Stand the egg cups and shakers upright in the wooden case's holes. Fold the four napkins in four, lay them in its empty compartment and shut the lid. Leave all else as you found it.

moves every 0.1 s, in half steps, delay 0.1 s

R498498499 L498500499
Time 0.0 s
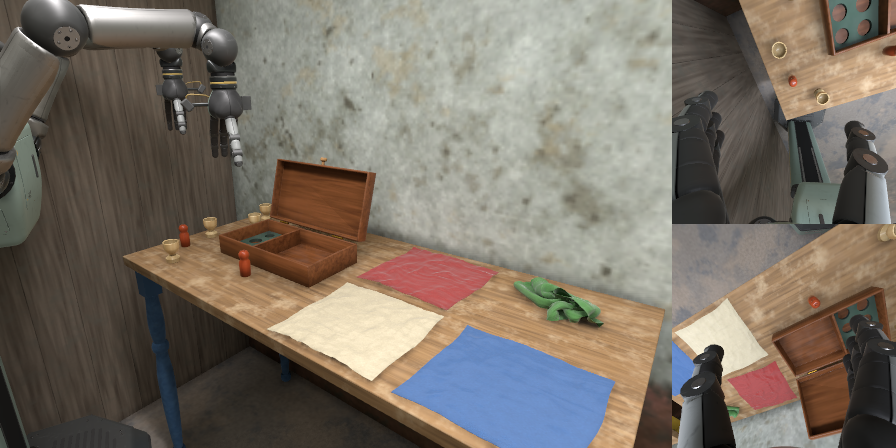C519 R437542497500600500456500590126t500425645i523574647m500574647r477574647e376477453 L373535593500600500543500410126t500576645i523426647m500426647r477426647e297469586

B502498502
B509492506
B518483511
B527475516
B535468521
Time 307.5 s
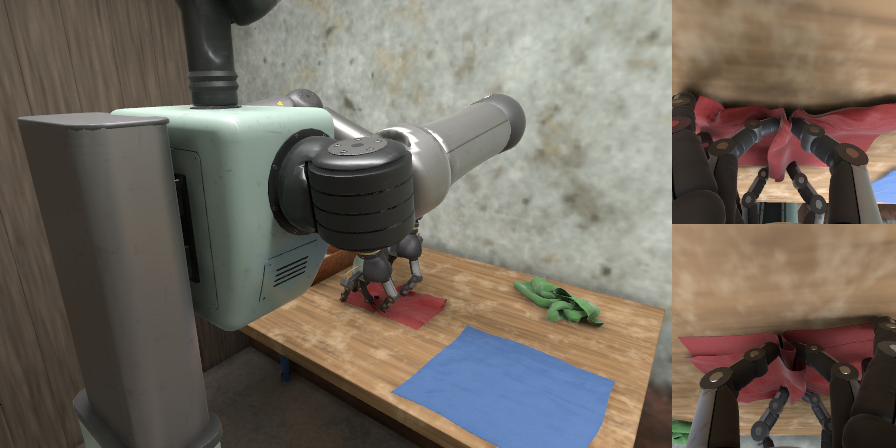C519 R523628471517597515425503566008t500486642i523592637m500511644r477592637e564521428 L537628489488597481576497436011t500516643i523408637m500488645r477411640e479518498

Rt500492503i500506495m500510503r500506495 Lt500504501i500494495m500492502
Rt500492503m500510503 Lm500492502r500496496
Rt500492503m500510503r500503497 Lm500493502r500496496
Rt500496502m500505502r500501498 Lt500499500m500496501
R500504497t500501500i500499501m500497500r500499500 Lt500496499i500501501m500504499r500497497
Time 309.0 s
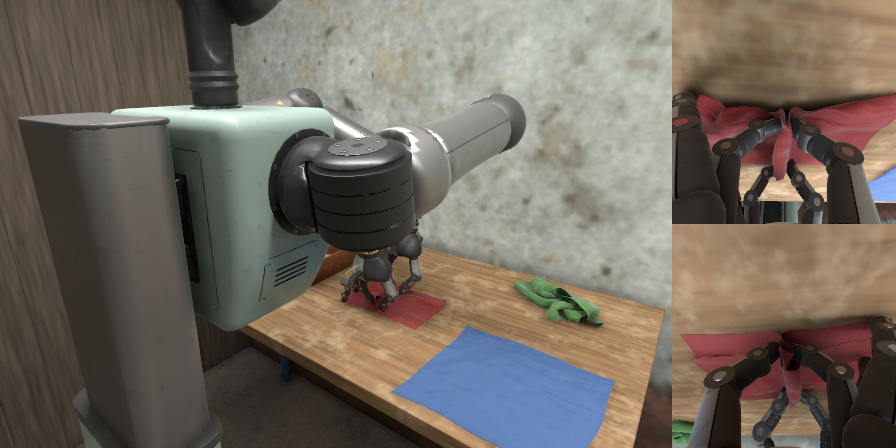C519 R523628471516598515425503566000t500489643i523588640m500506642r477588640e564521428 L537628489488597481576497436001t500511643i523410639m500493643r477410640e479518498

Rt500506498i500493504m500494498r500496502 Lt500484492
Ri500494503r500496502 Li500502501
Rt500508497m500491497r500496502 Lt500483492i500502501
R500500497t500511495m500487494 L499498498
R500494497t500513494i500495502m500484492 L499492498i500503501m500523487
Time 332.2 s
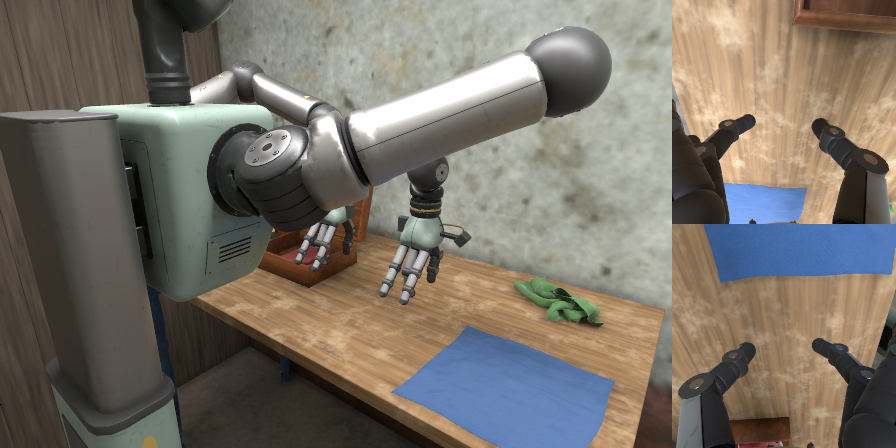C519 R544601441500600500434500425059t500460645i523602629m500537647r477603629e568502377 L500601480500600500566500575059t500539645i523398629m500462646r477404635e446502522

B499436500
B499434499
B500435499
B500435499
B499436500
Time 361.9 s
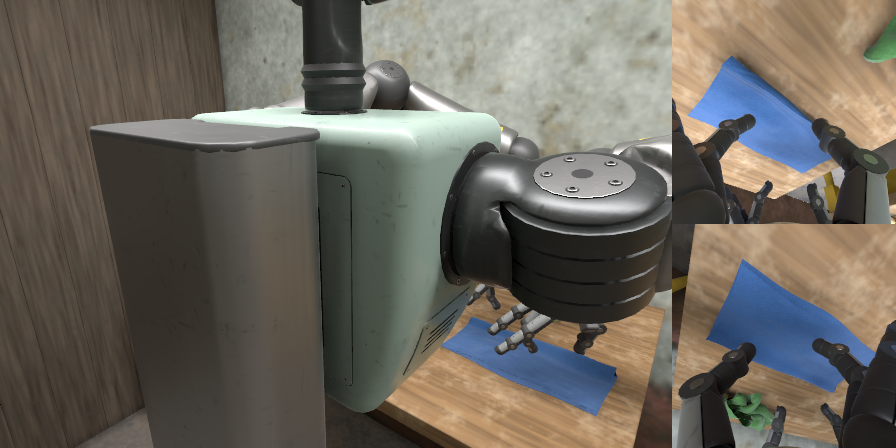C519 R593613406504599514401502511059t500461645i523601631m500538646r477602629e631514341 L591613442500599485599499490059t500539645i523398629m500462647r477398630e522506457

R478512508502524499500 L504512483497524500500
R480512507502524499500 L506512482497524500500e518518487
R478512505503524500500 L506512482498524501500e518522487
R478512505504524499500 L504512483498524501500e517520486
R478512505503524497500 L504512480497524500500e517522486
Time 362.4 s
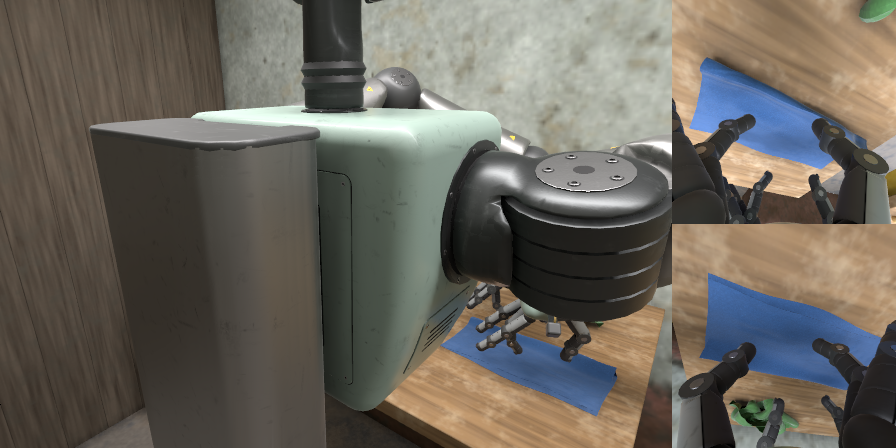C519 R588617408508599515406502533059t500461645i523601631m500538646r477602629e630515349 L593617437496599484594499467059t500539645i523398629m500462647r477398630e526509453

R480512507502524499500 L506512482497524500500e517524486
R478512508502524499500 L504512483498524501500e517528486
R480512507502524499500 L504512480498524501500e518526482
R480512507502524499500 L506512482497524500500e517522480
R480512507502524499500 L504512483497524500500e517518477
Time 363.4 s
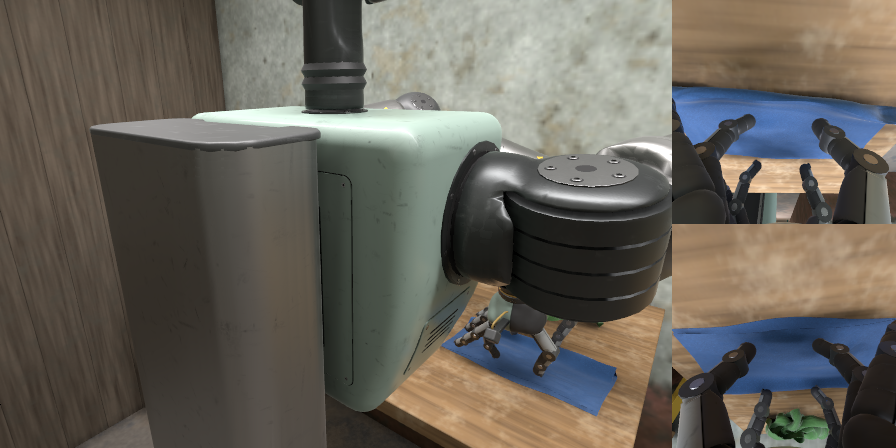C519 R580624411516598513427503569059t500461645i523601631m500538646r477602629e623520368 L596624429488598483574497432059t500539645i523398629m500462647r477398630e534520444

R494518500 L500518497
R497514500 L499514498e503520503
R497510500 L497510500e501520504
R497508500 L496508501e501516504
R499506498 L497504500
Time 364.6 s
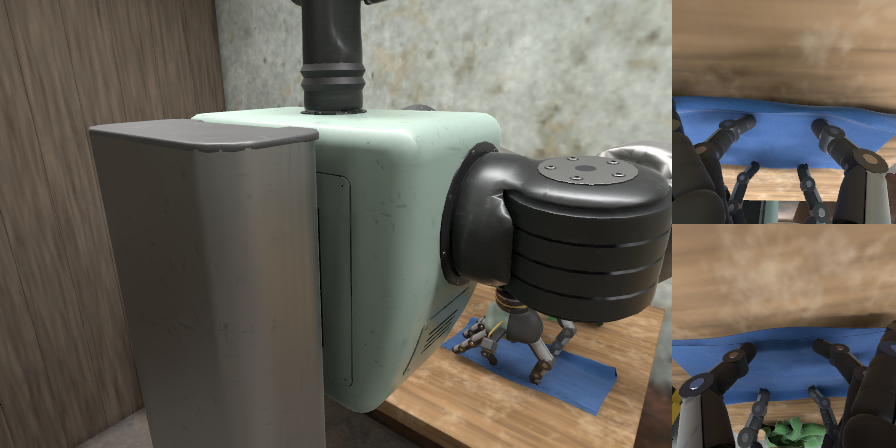C519 R579628411515598514427502569058t500462645i523601631m500537646r477603629e623523369 L596628429487598484573498432057t500538645i523398629m500463646r477398630e536525443

Ri500493505m500489499r500492506 Lt500494499i500506505m500510499r500508507
Rt500506500i500493505m500494500r500493505 Lt500495500i500506505r500507506
Ri500494504r500493505 Li500506505m500502500
Ri500495503m500500501r500493504 Li500504503m500500501r500501500
Ri500497502r500496503 Li500501500r500498499
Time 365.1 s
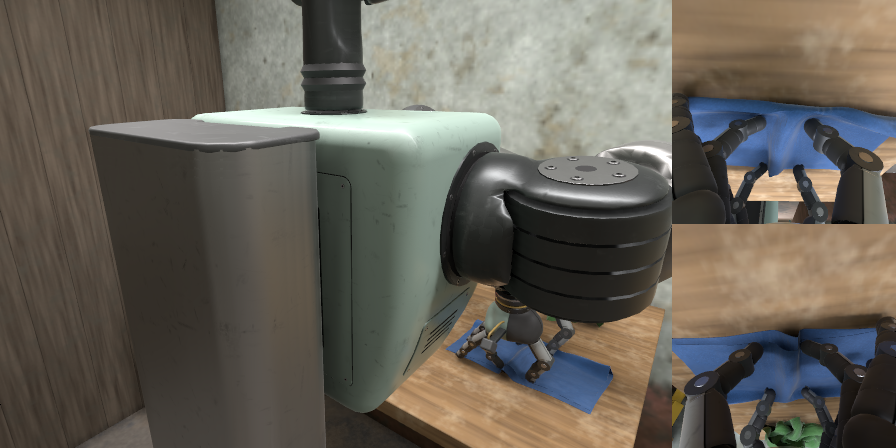C519 R579628411516598514427502569038t500469644i523592637m500525645r477593637e623523370 L596628429487598483573498432039t500530644i523406636m500474645r477406637e535526443

Rt500500501i500502499m500503501r500502499 Lt500501500i500496497m500498501r500496497
Rt500497501i500509494m500506502r500509494 Lt500504500i500495496m500495501
Rt500495501i500512491m500509502r500512491 Lt500506500i500488490m500493501r500495496
Rt500494500r500510492 Lt500505501i500492493m500492502r500495496
Rt500494500i500505495m500510501 Li500493494m500492502r500496496
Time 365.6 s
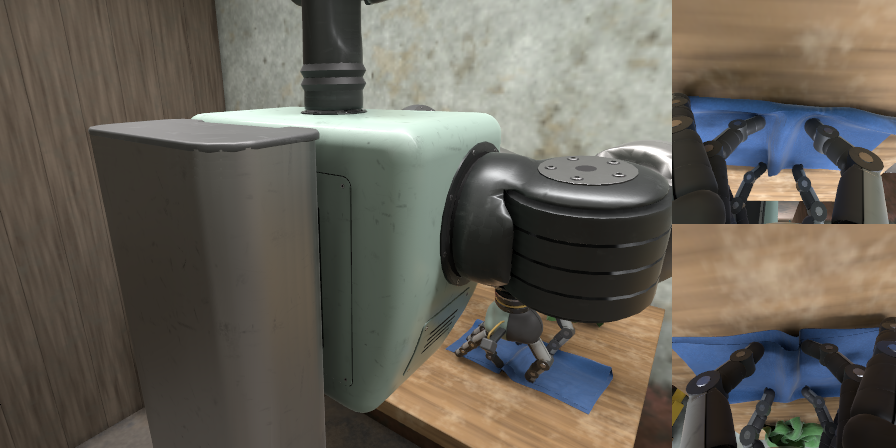C519 R579628411516598514427502569039t500469645i523597634m500526645r477597634e623523370 L596628428487598483573498432042t500532644i523404635m500472645r477403634e535525443

Rt500495500m500510501 Lm500492502r500496496
Rt500496500i500502498m500511501 Lt500501500m500491501r500496496
Rt500499500i500502498m500508502 Lt500498500m500493501r500498498
Rt500502500m500499501
Rt500507499i500501499m500491499r500498502 Lt500499500m500498501r500496496
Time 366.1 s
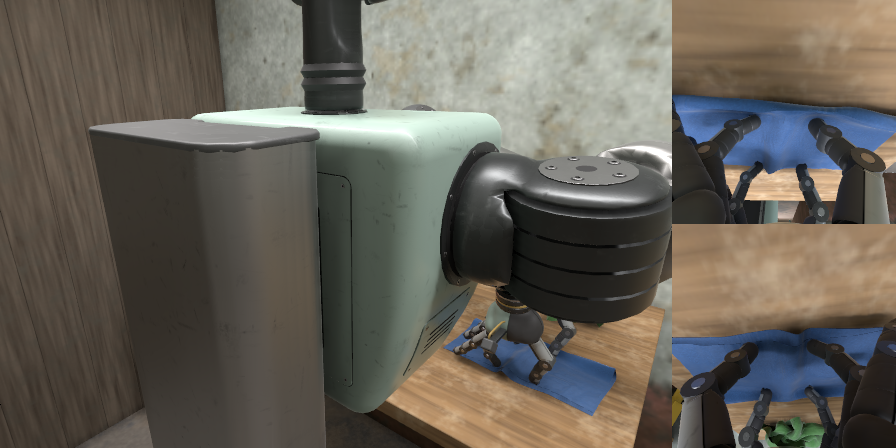C519 R579628411516598514427502569051t500463645i523600632m500532645r477602630e623523369 L596628428487598483573498432050t500535645i523397629m500467646r477402633e535525443

Rt500511498i500498502m500485497r500495504 Lt500496499i500502502m500506500r500496497
Rt500514498i500495504m500481496r500492506 Lt500492498i500506505m500512498r500499499
Rt500513498i500494505m500484497r500493505 Lt500487497m500519496r500503502
Rt500508499i500494504m500493499r500494505 Lt500488498i500506505m500517496r500506505
Rt500505500i500495504m500499501r500493504 Lt500492499i500506505m500508499r500506505
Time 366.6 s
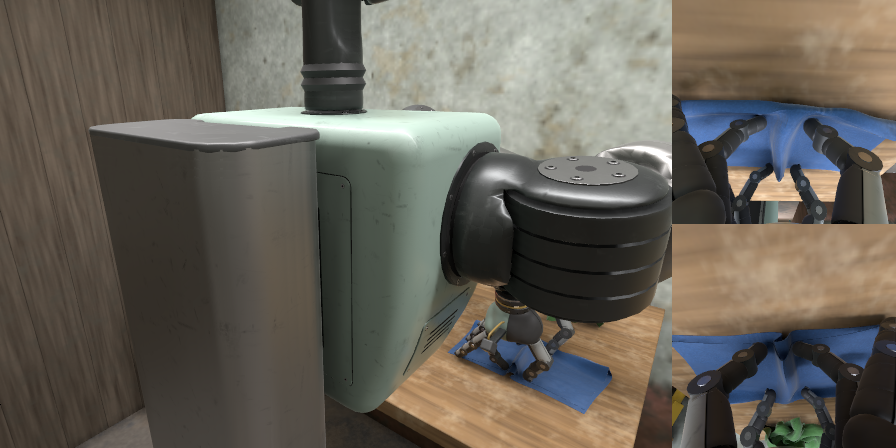C519 R579628411516598513427503569021t500475643i523595636m500514642r477595635e623524370 L596629429487598483573498432033t500528644i523402633m500478644r477403634e535526443

Rt500502501m500503503r500493504 Lt500496500i500506505m500501501r500507505
Rt500500502i500502498m500504503r500496502 Lt500498501i500507505m500498502r500504503
Rt500499501i500503498m500504502r500501500 Lt500500501i500503502m500497502r500501500
Rt500496502i500507494m500507502r500506496 Lt500504501i500496497m500494502r500494496
Rt500493501i500509493m500512502r500511492 Lt500508502i500489491m500490502r500491493
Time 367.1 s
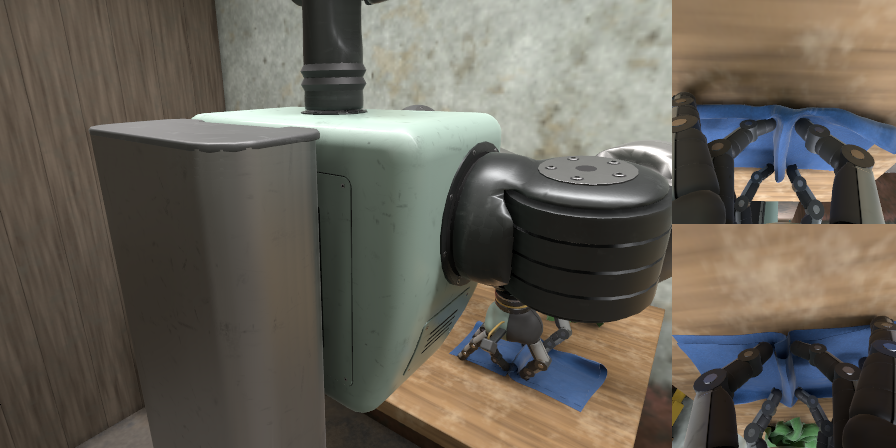C519 R579628411516598513427503569018t500479643i523590639m500515645r477588640e623523370 L596629428487598483573498432019t500521643i523410639m500484644r477409639e535526443

Rt500492502i500509492m500512502r500512491 Lt500509502i500489491m500489502
Rt500491501i500510492m500512501r500510492 Lt500507501i500493494m500489502r500494495
Rt500492501m500511502r500505496 Lt500505501i500496496m500490502r500496496
Rt500493501m500510502 Lt500504500m500491501r500496496
Rt500494501m500509502 Lt500501500i500499499
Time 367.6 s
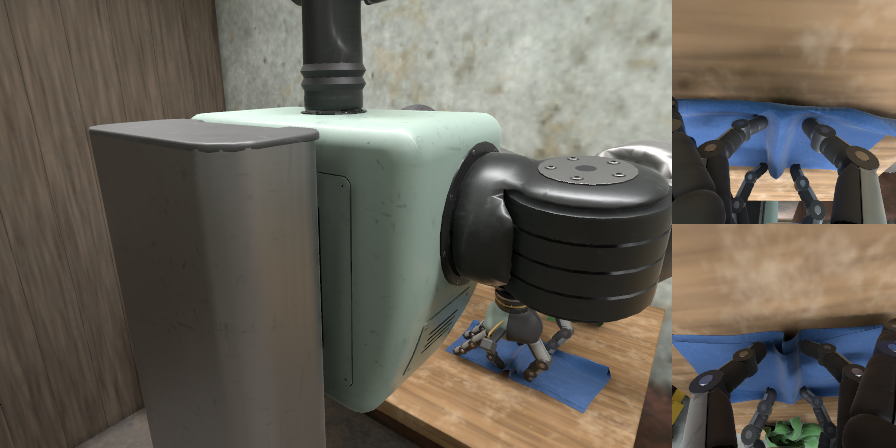C519 R579628411516598514427502569035t500472644i523600632m500525645r477602630e623523370 L596628428487598483573498432036t500529645i523399630m500475646r477401632e535525443

Rt500501500i500501499m500501501 Lt500497499m500501500r500498498
Rt500506499i500499500m500494499r500499501 Lt500493499i500502502m500509499r500502502
Rt500512498i500497503m500486497r500496504 Lt500488497i500505505m500517496r500505504
Rt500514496i500495504m500481494r500492506 Lt500486496i500506505m500521494r500506505
Rt500511497i500494505m500487496r500493506 Lt500490498i500506505m500513497r500506505
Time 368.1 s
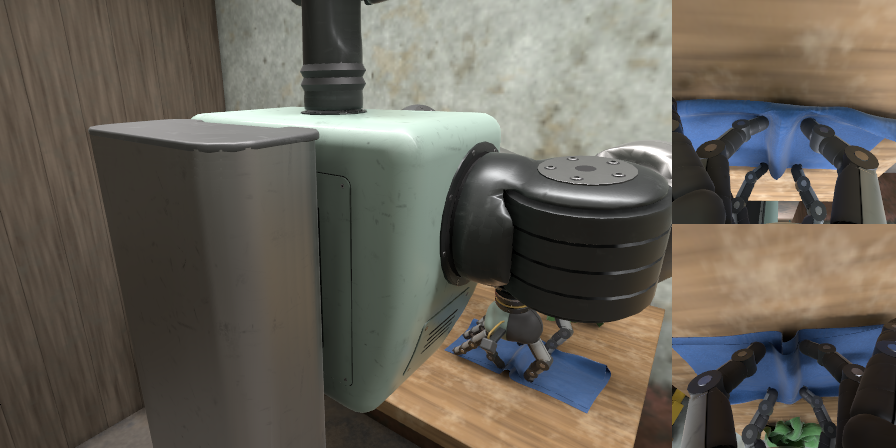C519 R579628411516598514427502569035t500471644i523599632m500524645r477602630e623523370 L596628429487598483573498432033t500527644i523398630m500476645r477399630e535525443

Rt500506499i500493505m500496500r500494505 Lt500497500i500506505m500501501r500506505
Rt500501501i500493505m500504503r500493505 Lt500500501i500507505m500496503r500507505
Rt500498502i500497502m500507504r500497502 Lt500501502r500507504
Rt500499502m500504503r500501499 Li500501501m500497502r500504503
Rt500498502i500502498m500503502r500501499 Li500500499m500497501r500501501
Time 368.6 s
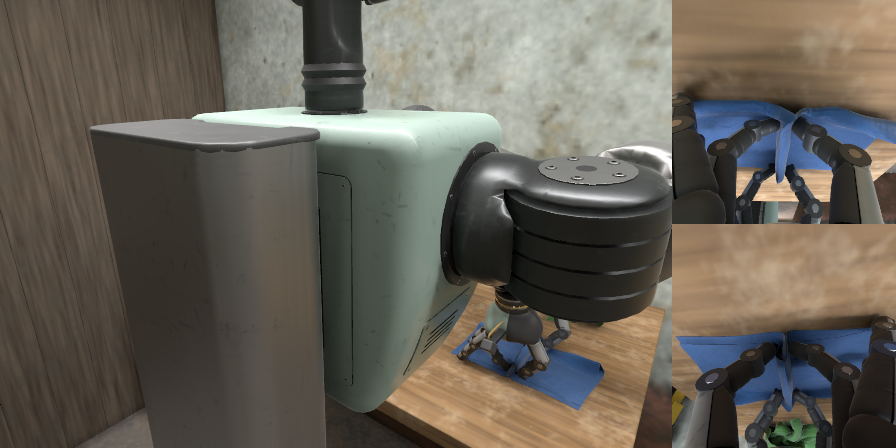C519 R579628411516598514427503569013t500482642i523590639m500513644r477591639e623524370 L596629429487598483573498432012t500518643i523409638m500488644r477410639e535526443

Ri500503497r500501499 Lt500501501i500498498m500497502r500498498
Rt500499501i500503497r500501499 Li500497497r500496497
Ri500504497m500503501r500503497 Li500495497r500494496
Ri500505497r500505497 Li500495497r500494496
Rt500498501i500504497r500505497 Li500497498r500495497
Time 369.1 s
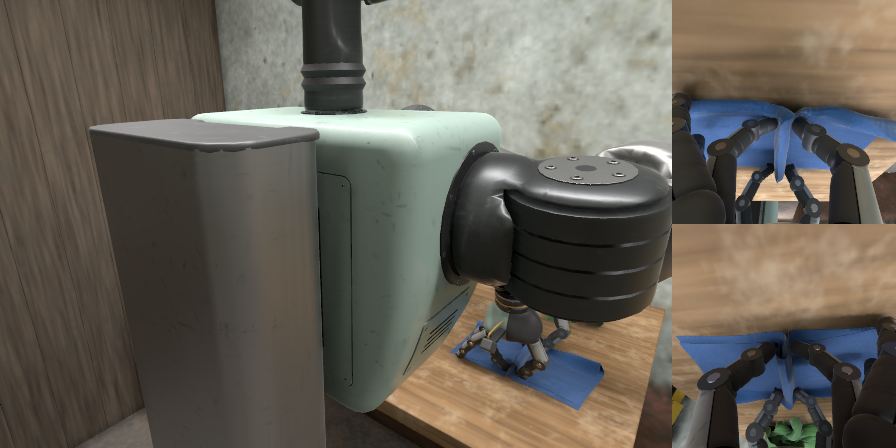C519 R579628411516598514427502569014t500482643i523593636m500514645r477593637e623523370 L596628429487598483573498432014t500518644i523406636m500486645r477407637e535525443

Ri500503497r500504497 Li500498498m500498501r500496497
Ri500506495m500502502r500505495 Li500495495r500493494
Rm500501501 Lt500499500m500501500r500496496
R499500498t500504499i500501499m500494498r500504497 L497500500t500496499i500496496m500506498r500500499
Rt500509497i500494505m500486494r500501500 Lt500494498i500501500m500509497r500506505
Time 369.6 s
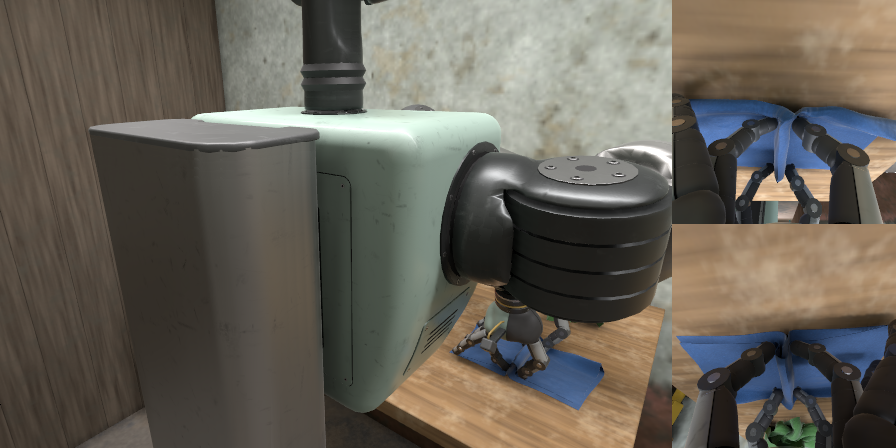C519 R579628411516598514427502569014t500482644i523601630m500514645r477597634e623523370 L596628429487598483573498432014t500518644i523403634m500486645r477399631e535525443

Rt500512496m500482492r500496503 Lt500493498i500504503m500509497r500506505
Rt500513495i500494505m500482492r500493505 L499498498t500496499i500504503m500505499r500506505
R497498500t500513495i500493505m500484492r500494505 L499496498t500496499i500502502m500505499r500507505
Rt500515494i500493505m500481490r500497502 Lt500493498m500510496r500507504
R497496500i500493504m500480489r500499500 L497498500t500491497i500501500m500512495r500507504
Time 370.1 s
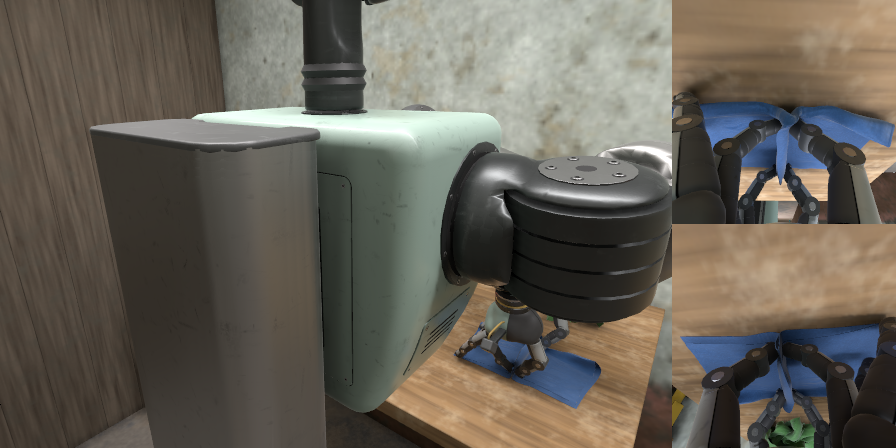C519 R579628411516598514427502569000t500487642i523595635m500505642r477591638e623523370 L596628428487598483573498432002t500513643i523410639m500493644r477406636e535525443

Rt500515493i500493504m500479489 L497498500t500491497m500513494r500507504
Rt500516493i500493504r500496502 Lt500491497i500503502r500507504
R499500498i500493504r500494504 Lt500490496i500506503m500515493r500507504
Ri500493503m500478488r500493504 Lr500507503
Ri500495502 Lt500489496i500503502m500516492r500505502
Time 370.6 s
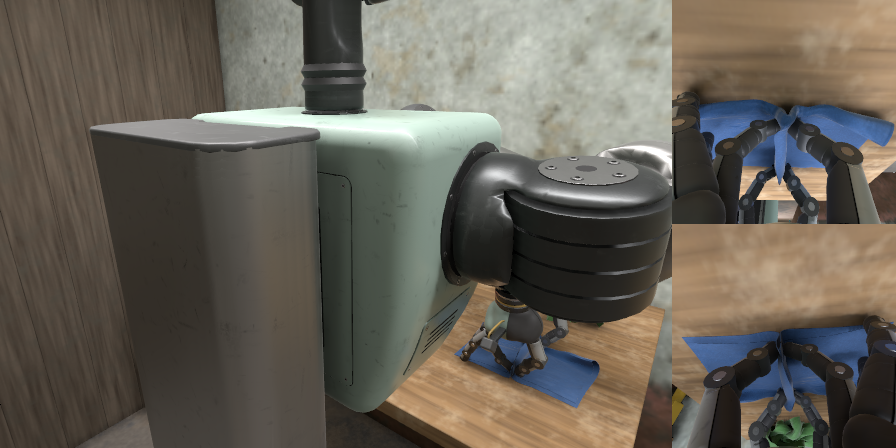C519 R579628411516598514427502569000t500488643i523583643m500506643r477586641e623523370 L596628428487598483573498432000t500511643i523413641m500494644r477417643e535525443

Rt500517492i500496502r500499501 Lt500488495i500504502m500517491
Rt500512495i500496502m500484493r500498501 L497498500m500518491r500501501
R499492498t500506498i500495502m500492497 L497492500t500487494i500501500m500519490
R499484498i500496502r500501499 L497482500i500502500m500520490
R498474501503498500500i500498501r500500499 L497472500502498499500t500486494i500502501m500520489
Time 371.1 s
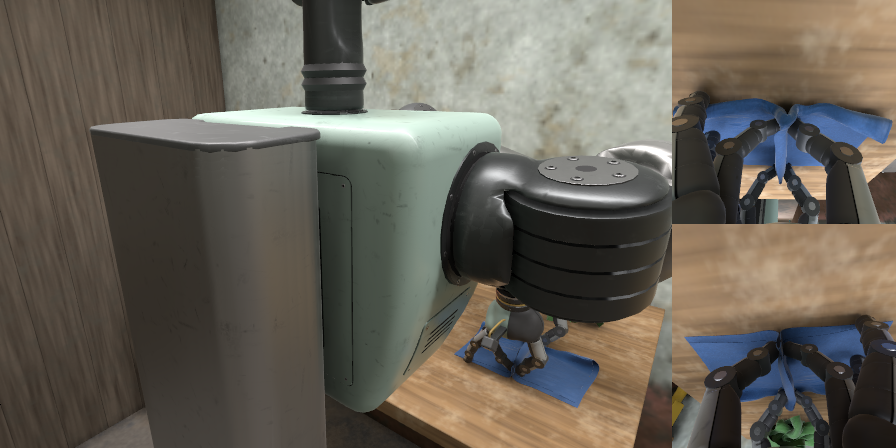C519 R579627411516598514427502569000t500488644i523578645m500506644r477581645e623523369 L596627429487598483573498432000t500511643i523419644m500494644r477422645e535525443

R498466501t500507497i500501500m500491496 L497466500503498500500i500503501m500521489
R499464498503498500500t500508497r500498501e499472490 L497464500t500485493m500521488
R499464498m500490496r500497501e496458490 L499464498503500500500m500522488
R500468500t500509497e493456492 L497470500t500484492m500523487
R499476498502498499500t500509496m500488495e495466494 L497476500
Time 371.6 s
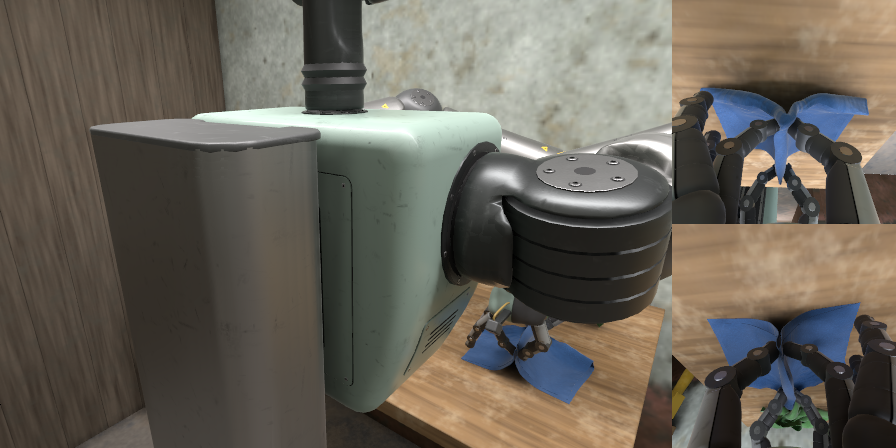C519 R580618411515598516426500568000t500488644i523578645m500506644r477579645e623515366 L596618429487598485574499433000t500510643i523422645m500494644r477422645e534519444

R497486500t500510496e497480497 L498486501m500524486
R497496500m500487494 Lt500483492m500525486
Rt500511495m500486493 Lm500525485
Rm500485493 L497498500t500483491m500526485
Rt500512495
